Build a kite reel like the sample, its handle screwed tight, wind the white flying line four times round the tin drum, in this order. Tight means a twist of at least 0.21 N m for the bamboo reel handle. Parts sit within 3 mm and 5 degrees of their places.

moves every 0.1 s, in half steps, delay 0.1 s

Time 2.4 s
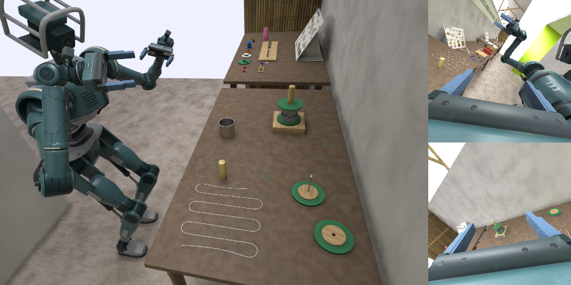C538 R438566425598506517514535408110e374627378 L424601532486507401405470511110e388656605

hold
R500494500 L500494500
R500482500e500482500 L500482500e500482500
R500466500e500466500 L500466500e500464500
R498452499e502454501 L500454500e502454501
R500450500e504450500 L500450500e504454500
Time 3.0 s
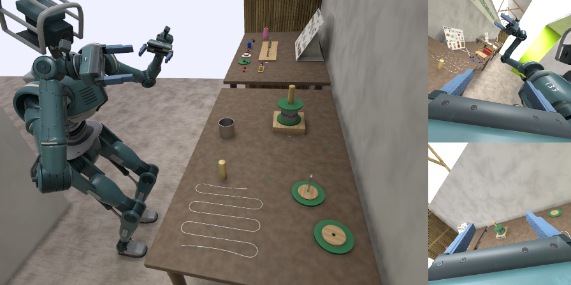C538 R438560425598506517514535407110e375623378 L424596532486507401405470511110e388652605

R502454501e503454499 L500452500e503456499
R500458500e500458500 L500458500e500458500
R500464500e496464500 L500464500e496462500
R500476500e493476500 L500478500e491472499
L500492500
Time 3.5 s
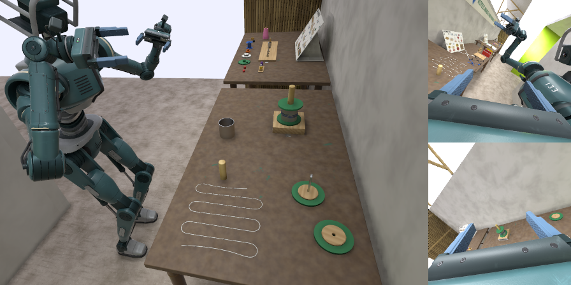C538 R438549425598506517514535408110e375610378 L424584532486507401405470511110e389640605

hold
hold
hold
hold
B501499500
R500500500 B507496501
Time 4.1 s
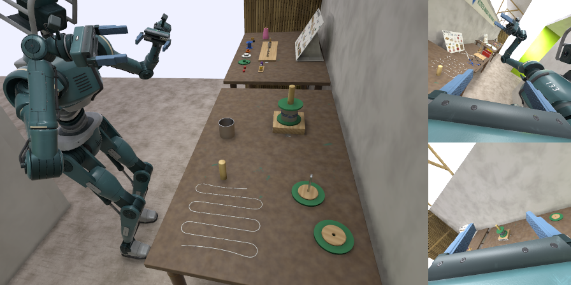C538 R438548425598506517514535407110e374609378 L424584532486507401405470511110e388638605

B516492503
B526487504
B534482505
B541478506
B548475508
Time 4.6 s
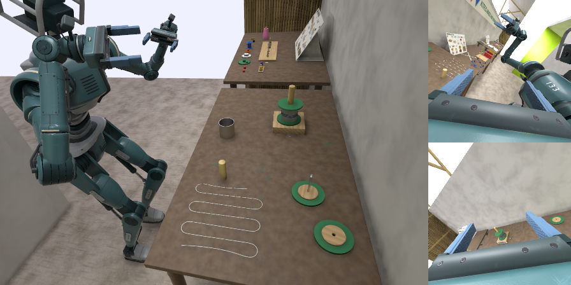C538 R451548419598506519515535408110e385609372 L435584526488507401405470510110e396638599

B553472509
B557470509
B559469509
B559470509
B558470509
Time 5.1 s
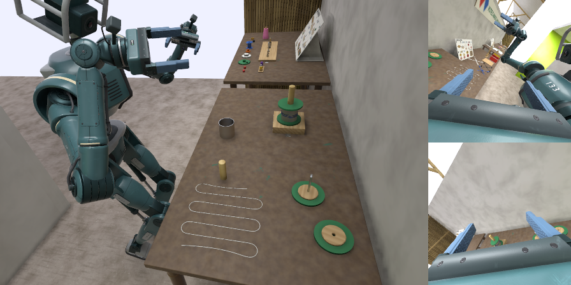C538 R482548404597506522518535408110e417609356 L463584510491507401405470506110e421638583

B556471509
B553473509
B547475508
B540479506
B532483505
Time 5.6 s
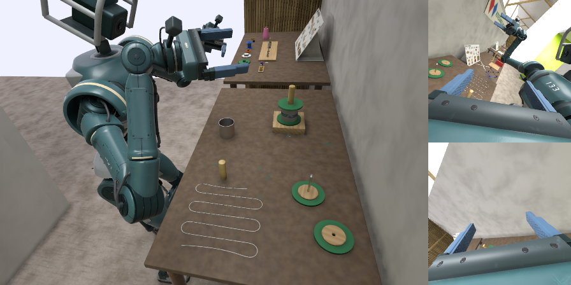C538 R513548391597506525521535409110e450609341 L490584497494507400405469503110e446638568

B524487504
B515492503
hold
hold
hold
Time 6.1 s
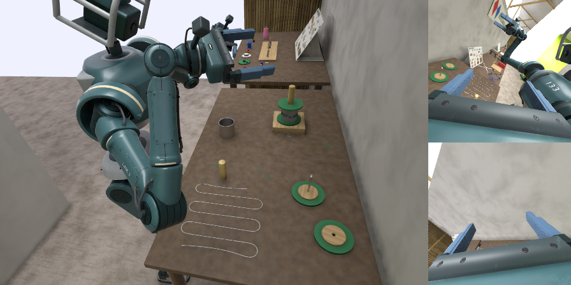C538 R523548388596506526522535409110e463609335 L499584493495507400405470503110e456638562

hold
hold
hold
hold
R508520503497500505497 L500512500505498503500
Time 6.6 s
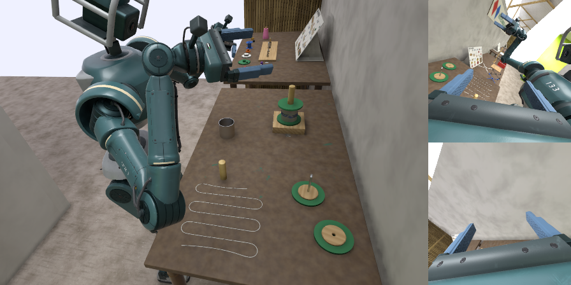C538 R522548388596506526522535409110e463609335 L498584493495507400405470502110e456638563

R517542506495500511491 L502526501512496508500
R528572508492502516500 L502542504520492510500
R537596512488502523493 L501556506525490514500
R541606514487502527500 L501564506529486518500
R541608514487502527493 L503564507530486517500
